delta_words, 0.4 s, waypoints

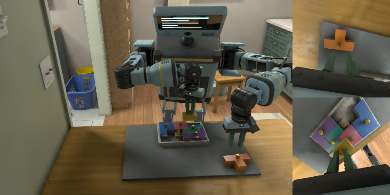R 193 601 983, 0 100 1, -88 0 48, 14. L 345 635 770, 0 100 0, -100 0 -2, 28. Base. Camera 737, -1 47 88, 100 3 0

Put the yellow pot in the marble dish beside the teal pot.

R right 29 down 23 away 26 ccw 1 close 14 L right 10 down 18 near 16 tipaway 0 B500500500
